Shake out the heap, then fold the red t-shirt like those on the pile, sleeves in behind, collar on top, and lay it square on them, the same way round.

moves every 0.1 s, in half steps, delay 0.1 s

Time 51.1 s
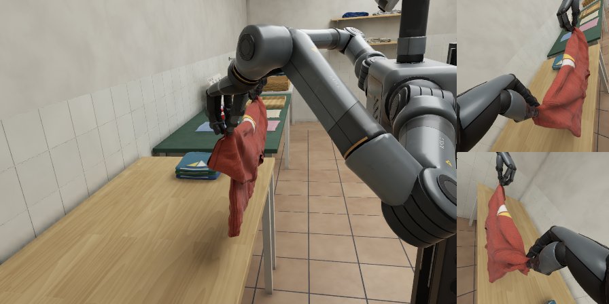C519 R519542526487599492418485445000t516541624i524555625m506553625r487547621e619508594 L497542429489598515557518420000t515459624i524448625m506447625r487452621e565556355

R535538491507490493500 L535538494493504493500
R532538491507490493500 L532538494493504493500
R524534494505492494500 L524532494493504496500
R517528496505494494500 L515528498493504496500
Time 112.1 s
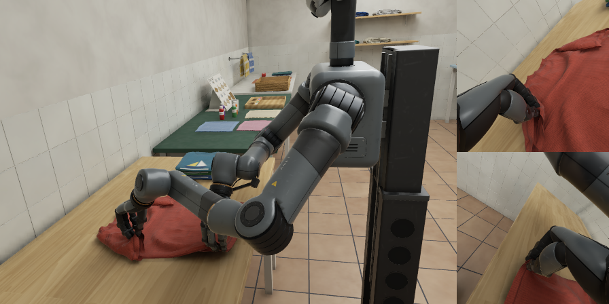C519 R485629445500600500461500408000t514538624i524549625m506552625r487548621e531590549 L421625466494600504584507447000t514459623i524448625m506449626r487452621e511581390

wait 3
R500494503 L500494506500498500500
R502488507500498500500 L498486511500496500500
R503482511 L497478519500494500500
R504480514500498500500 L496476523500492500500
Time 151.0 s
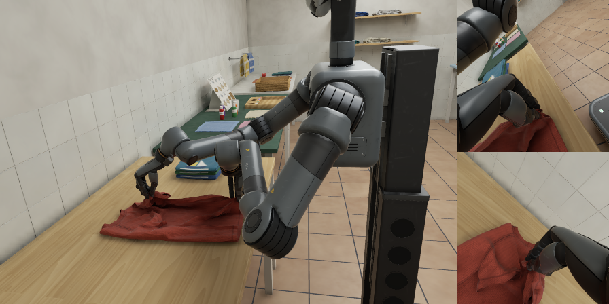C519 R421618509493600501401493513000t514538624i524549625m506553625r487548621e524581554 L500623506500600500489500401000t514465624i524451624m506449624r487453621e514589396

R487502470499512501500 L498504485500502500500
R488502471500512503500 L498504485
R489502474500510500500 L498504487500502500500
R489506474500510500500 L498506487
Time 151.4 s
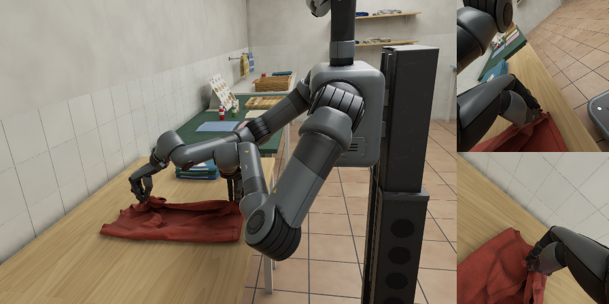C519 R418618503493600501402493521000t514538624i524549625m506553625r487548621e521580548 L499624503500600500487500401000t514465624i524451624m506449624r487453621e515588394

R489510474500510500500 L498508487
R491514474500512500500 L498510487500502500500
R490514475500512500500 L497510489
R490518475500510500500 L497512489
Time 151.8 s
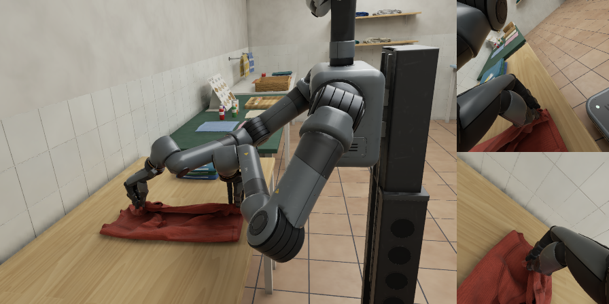C519 R416620497493600502404493529000t514538624i524549624m506553625r487548621e519578540 L499626501500600500486500401000t514465624i524451624m506449624r487453621e516587391

R492520476500510500500 L498514490
R495518479501510501500 L500514492
R496516483501508501500e492486479 L500510494
R497510489499506501500 L498506496
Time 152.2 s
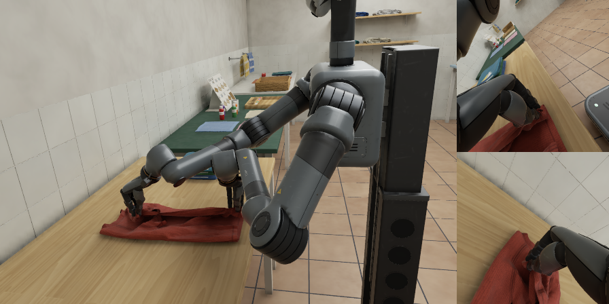C519 R414624492494600503407493536000t514538624i524549624m506553625r487548621e517575531 L498629498500600500486500401000t514465624i524451624m506449624r487453621e517587390

R498506496
R499502499
L501500499
L501500499500502500500
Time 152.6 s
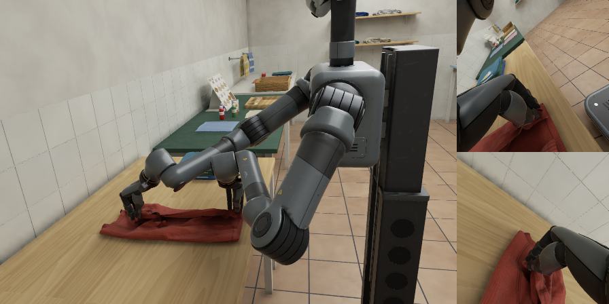C519 R414626491493600502408493538000t514538624i524549624m506553625r487548621e516574530 L498630498500600500486500401000t514465624i524451624m506449624r487453621e518587389

hold
hold
R500502500501500499500 L503500508
R500506497500502497500e494490495 L504500517
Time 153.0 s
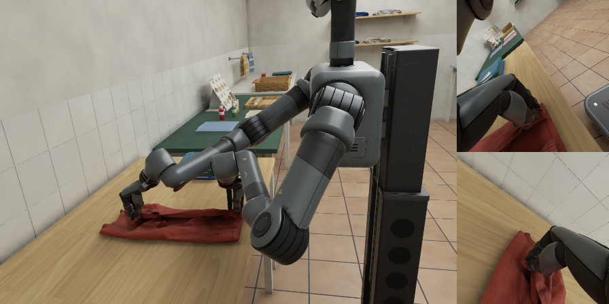C519 R413626491493600502408493538000t514538624i524549624m506553625r487548621e516574530 L498630498500600500485500401000t514465624i524451624m506449624r487453621e518587389

R500510494e491488495 L504500520
R498512496500502497500e492486491 L504500517
R497512495498504496500e495486485 L502506510
R497510495e496488486 L502510504
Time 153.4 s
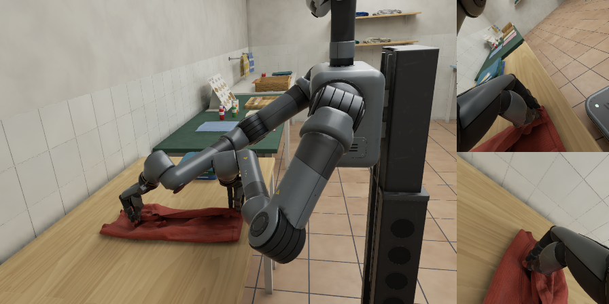C519 R413628490495600503408494539000t514538624i524549624m506553625r487548621e515571528 L499630501500600500485500401000t514465624i524451624m506449624r487453621e517588392

R500508494499502499500e495492490 L500512500
R500506497e497494495 L501512499
Re497496497 L501510499
R500500500 L500504500
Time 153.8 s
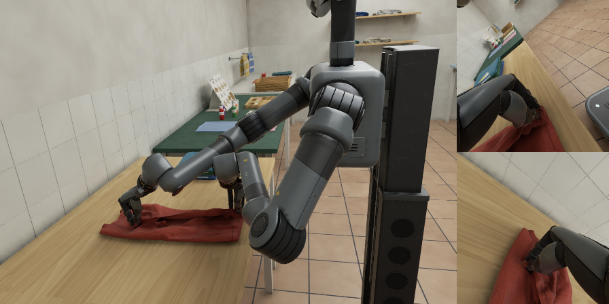C519 R413630489496600502409496541000t514538624i524549624m506553625r487548621e514569526 L499632502500600500485500401000t514465624i524451624m506449624r487453621e517589393

hold
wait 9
Rt508536482i498481490m500490495r500501500 Lt507466485i499518491m500508496r500498501
Rt505519492i500495497m500500498r499508500 Lt504485494i500502498m500495499r499488502
Rt503495498i501512500m500512499r499515500 Lt502509500i502481501m500481501r498477501
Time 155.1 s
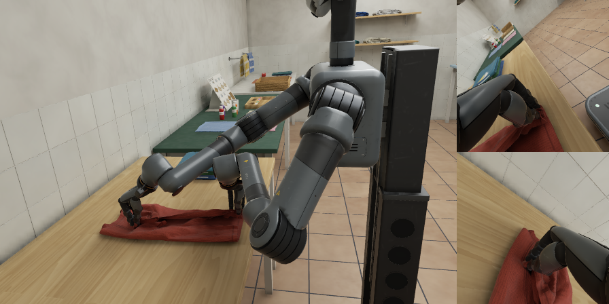C519 R413630489496600502409496541000t514538624i524549625m506553625r487548621e514569526 L499633502500600500485500401000t514465624i524451624m506449624r487452621e517589393

Rt503484500i502518501m500512500r498517500 Lt502520501i502474501m500478501r498476501
Rt503481500i502519500m500515500r499510499 Lt502524501i502475500m500482500r499486499
Rt501487501m500509501r499509500 Lt501514500m500489500r499491499
Rt500496500i500505499m500504500 Li500495499r500495499
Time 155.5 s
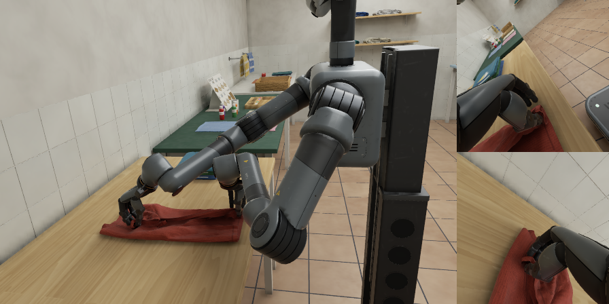C519 R413630489496600501409496541022t517527624i525566625m506566624r486565621e514569526 L499633502500600500485500401035t517479624i526428625m506428625r485428622e517589393

Ri500501500
Lt500499500
Lt500499500
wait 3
R503494497 L500500494
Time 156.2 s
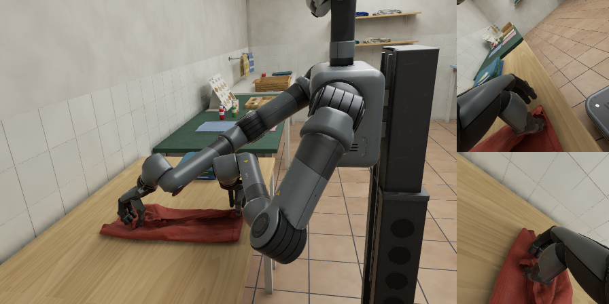C519 R413630489496600501409496541031t517523624i526570625m506570624r485570621e514569526 L499633502500600500485500401044t517483623i526423624m506423625r485423621e517589393

R505488494e495496509 L498498487
R507484493e491490513 L496496483
R507480493e492490515 L495496479
R508476494 L494496476
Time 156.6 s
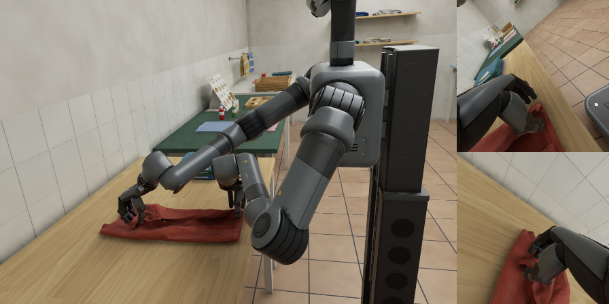C519 R414627488496600501409496541031t517523624i526570625m506570624r485570621e513568528 L498632499500600500485500401044t517483623i526423624m506423625r485423621e518588391

R508474494 L496494478
R505474494 L496492478
R504474496t500497500i500502500m500503500r500503500 L496490478
R503476497 L496486478
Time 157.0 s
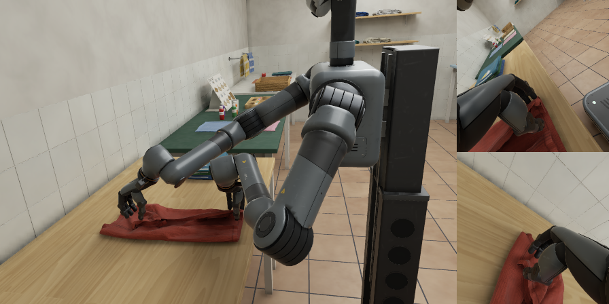C519 R415622486496600501409496541031t517523624i526570625m506570624r485570621e512567530 L497631494500600500485500401044t517483623i526423624m506423625r485423621e519585386

R503478500500496500500t500498500i500502500 L496484480
R501476501500492500500 L496486483499498501500
R500478506500490500500 L496484483500496500500
R502480510500488500500 L495484485500496500500
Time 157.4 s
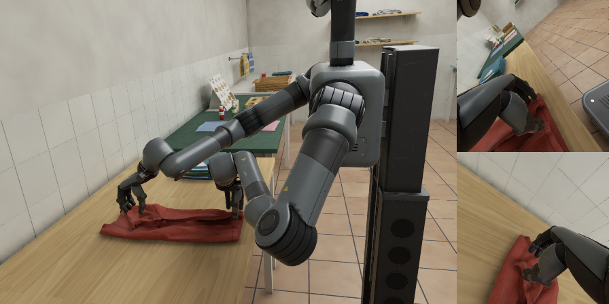C519 R415617486496600501408496538036t517521624i526573625m506573624r485573621e512566533 L496627489500600500486500401044t517483623i526423624m506423625r485423621e520582382

R503480511500488500500 L496482486500496500500
R502480513500488500500 L494482486499496499500
R502480515499488499500 L495480488499496499500
R502482518499488499500 L495480488500494500500
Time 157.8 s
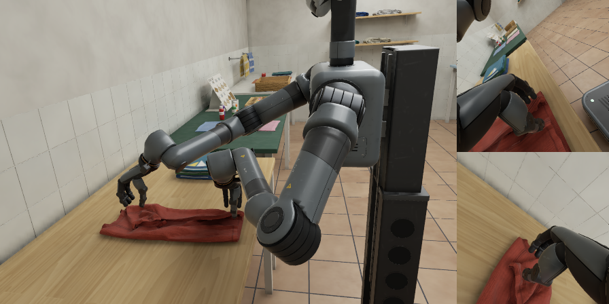C519 R416612489496600501404496529036t517521624i526573625m506573624r485573621e512566539 L495624486500600500489500401044t517483623i526423624m506423625r485423621e520579379

R503482521500488500500 L495480488
R503482524500488500500 L494478489500496500500
R501484525500490500500e501492535 L492476491500496500500
R503486527501490499500 L494478492500496500500
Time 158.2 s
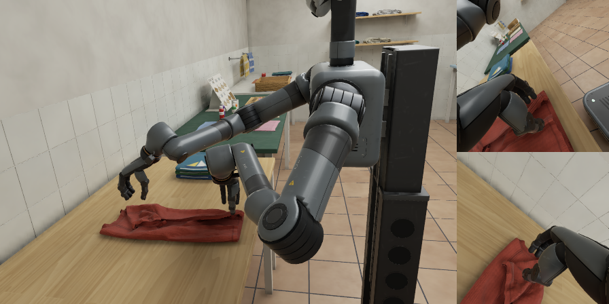C519 R417608493496600500402496521036t517521624i526573625m506573624r485573621e513566546 L494619484500600500492500400044t517483623i526423624m506423625r485423621e521576377

R501486525501490499500 L495480493500496500500
R501488520500492500500 L497482495500496500500
R501492514500494500500 L497486497
R500496508
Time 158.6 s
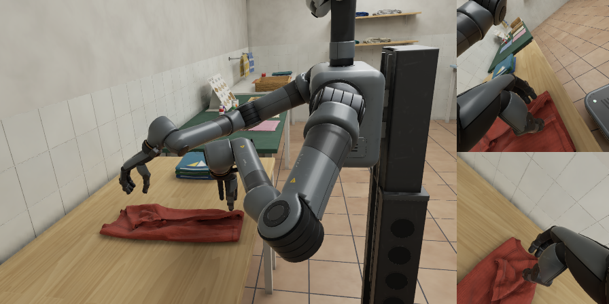C519 R417606498496600501401496514036t517521624i526573625m506573624r485573621e513565553 L493615482500600500495500400044t517483623i526423624m506423625r485423621e521574375

L499498499
hold
hold
R505500507500498500500t500498500i500502500m500502500r500502500 L502500507497500500500
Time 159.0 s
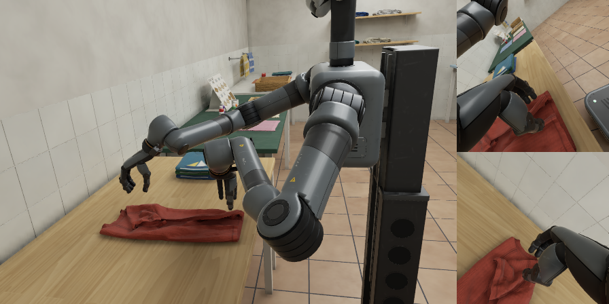C519 R417606499496600501401496513036t517521624i526573625m506573624r485573621e513565554 L493614482500600500495500400044t517483623i526423624m506423625r485423621e520574375

R508500515 L504500517494500500500
R510500525500496500500 L504500525492500500500
R512500529500496500500 L504502528492502500500
R513500530500496500500 L506504529492502500500
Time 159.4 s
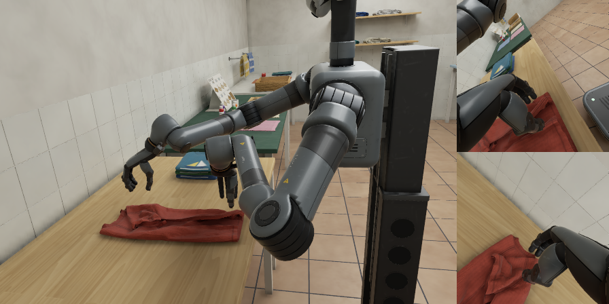C519 R418606503496600501401496511039t517519624i526575625m506575624r485575621e515566557 L493614486500600496495496400044t517483623i526423624m506423625r485423621e517576379

R516500530500496500500 L506504529490502502500
R517500529500494500500 L506504527490502502500
R516500527499494499500 L506506524492502500500
R516500527499496499500 L504506522492502500500
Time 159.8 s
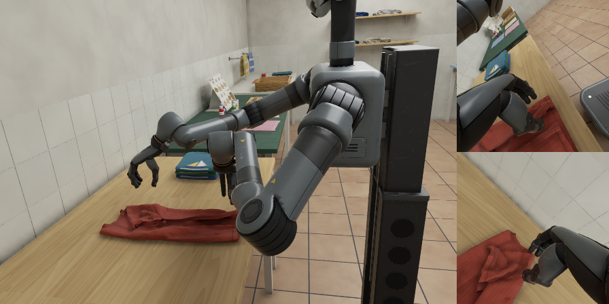C519 R422606509496600501400496507039t517519624i526575625m506575624r485575621e518567564 L495615491499599489494489401044t517483623i526423624m506423625r485423621e511579386

R517498526500496500500 L504508522492502500500
R518500524500496500500 L504508520492502500500
R518500524500496500500 L504508517492500500500
R520500523500494500500e517496529 L504508514492500500500
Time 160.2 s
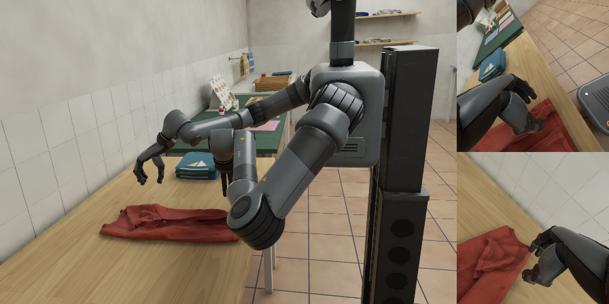C519 R426606515496600500400496504039t517519624i526575625m506575624r485575621e522568570 L495617496499598482492482402044t517483623i526423624m506423625r485423621e507580393

R518500522500494500500 L504510514490502502500
R518500522500496500500 L504516514490504502500
R520500520500496500500 L502520513490502502500
R520500520500494500500 L502522510492502500500
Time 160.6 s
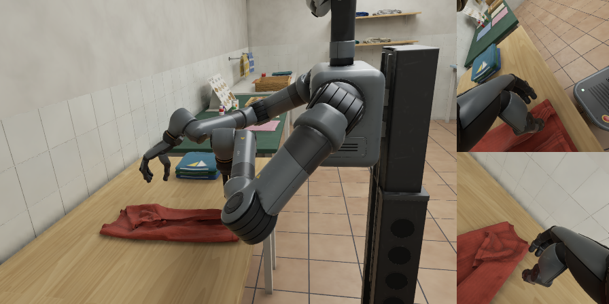C519 R430606520496600500400496501039t517519624i526575625m506575624r485575621e526568576 L496620499497597475491475404044t517483623i526423624m506423625r485423621e504581399

R521500519 L502524510490504499500
R519500517500496497500 L500524508490504502500
R518500516501494499500 L503526505490502502500
R519500514500494500500 L501526501
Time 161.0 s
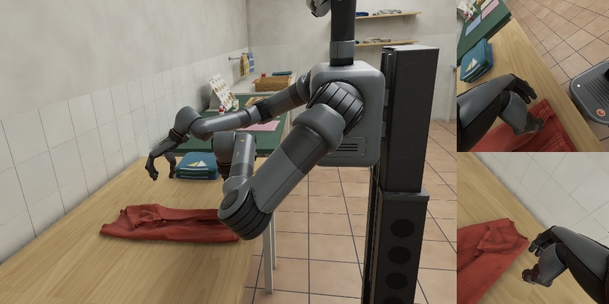C519 R435606524496600500400496496039t517519624i526575625m506575624r485575621e532568582 L496626500496594467490467406044t517483623i526423624m506423625r485423621e502582406

R521500513500496500500 L500524497
R521498513500496500500 L498520493500500500500
R522500514500496497500 L498514490
R523502513500496497500 L498506485
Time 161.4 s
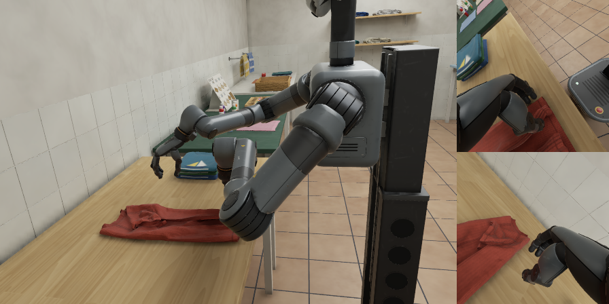C519 R438606527496600500400496493039t517519624i526575625m506575624r485575621e535568585 L496630499496594466489466407044t517483623i526423624m506423625r485423621e503583405

R523500513500494500500 L496502480
R525500511500494500500 L496500478
R525502511501496499500 L494500473
R526502510500496497500 L494500473
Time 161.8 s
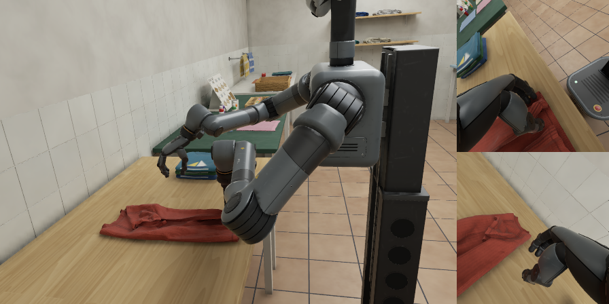C519 R444606529497600500401497489039t517519624i526575625m506575624r485575621e539568589 L495631495496594466489466407044t517483623i526423624m506423625r485423621e504582402

R526502510499496499500 L496500475
R526500510500494500500 L496502475
R529500510500494500500 L494502476
R530502508501496499500e522488520 L494500476
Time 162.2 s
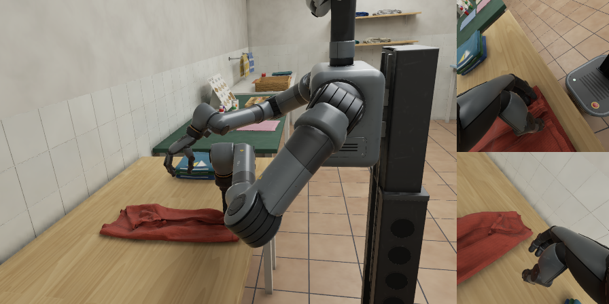C519 R450606531498600500401498485039t517519624i526575625m506575624r485575621e544567592 L494631489496594466489466407044t517483623i526423624m506423625r485423621e506581396

R530502508501496499500 L496500478
R529502507499494499500 L496500478500498500500
R530504505499494499500 L496498480503496500500
R533502505501496499500 L495494482507494501500
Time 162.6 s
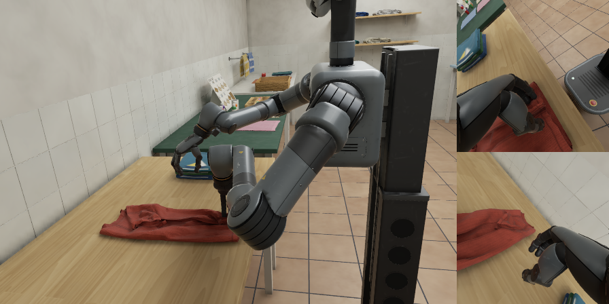C519 R456607533498600499402498482039t517519624i526575625m506575624r485575621e549565596 L493631485496594467490466406044t517483623i526423624m506423625r485423621e507579392

R533502505501496499500 L495492482510490501500
R531502504499494499500 L495488482511488499500
R533502502499494499500 L496484483511488499500
R533502502501496499500 L495478485511488499500
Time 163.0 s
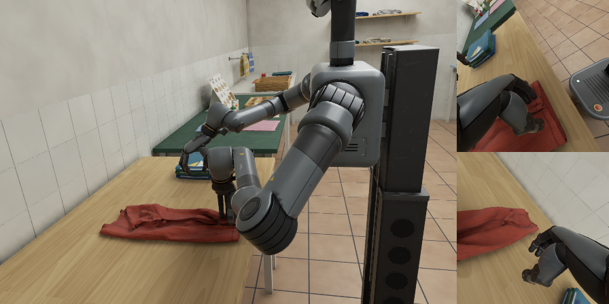C519 R463607534499600499402499478039t517519624i526575625m506575624r485575621e555564599 L492629481499596474497474404044t517483623i526423624m506423625r485423621e511577385

R533504502501496499500 L494476486511488499500
R531502501500496500500 L495476488511488499500
R530502500500496500500 L495476490511490499500
R524502500500496500500 L497480495508492500500
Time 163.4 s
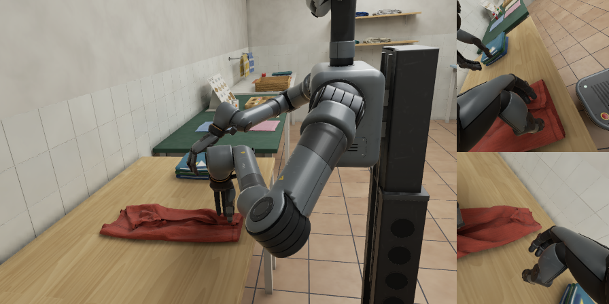C519 R470608534499600500403499475039t517519624i526575625m506575624r485575621e561563602 L491624479501598482506482402044t517483623i526423624m506423625r485423621e516574379

R517502499 L497486495506494500500
R508500500
hold
L500500500
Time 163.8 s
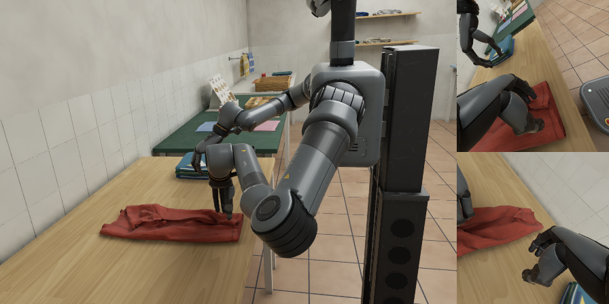C519 R473608534499600500404499474039t517519624i526575625m506575624r485575621e564562603 L490621478501599486509486401044t517483623i526423624m506423625r485423621e518572376

hold
R501500499t500502500i500498500m500498500r500498500 L500500500500498500500t500497500i500502500m500503500r500503500
R508504491t500505500m500499500 L500500497501494501500i500501500m500501500r500504500
R516510479499498499500t500501500m500498500 L500500492504488501500t500486498i499507499m500504499
R526516467m500499500 L499500486504482501500t500498500i500503500m500503500
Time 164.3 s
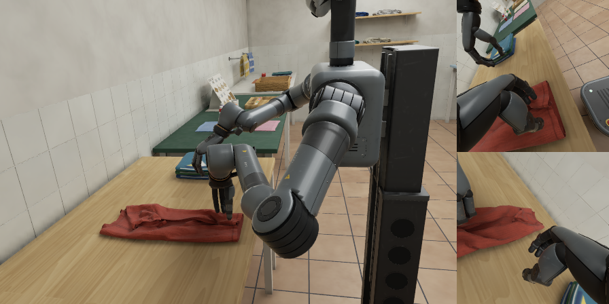C519 R474609533499600500404499474035t517522624i526573625m506574624r485573621e564562602 L490621477502599487512487402040t517481623i526424624m506424625r485426621e518573376

R534518458500498500500 L499502486506478502500t500492499i500505500m500504500
R536520454 L499504486506478502500t500505501i500499501m500501500
R534522456500498500500 L499506486506476502500
R531524456 L499506486506476502500m500499500
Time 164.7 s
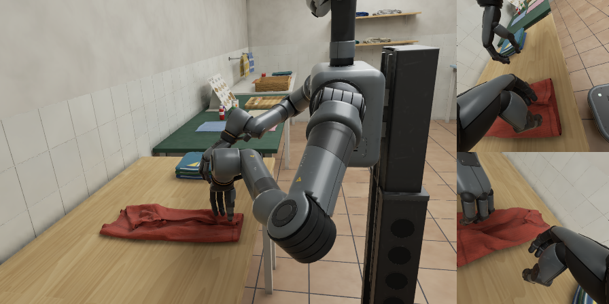C519 R481613524500600499404499472036t517520624i526573625m506573624r485573621e564567600 L490622474502600491528491404032t517476623i526428625m506428624r485427621e525572372

R530524457500498500500 L502506489507478501500e542516492
R531524456 L502508491506478502500e561546506
R531526456500498500500 L502508491506476502500e584574524
R530526457500496500500 L504510490503476503500e593578537
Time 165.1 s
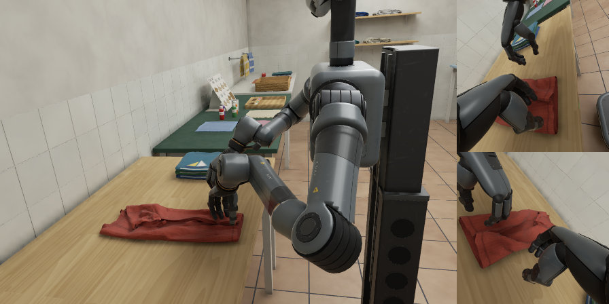C519 R488618514499600500404499471036t517520624i526573625m506573624r485573621e564575596 L490623472502600497544496411036t517479624i526427625m506427624r485427621e535577370

R529526456 L506512490501476501500e589566542
R529526456 L509514490501474501500e577546537
R527528457 L511516491500474503500e564528525
R524528458 L512514492500478503500e550514516
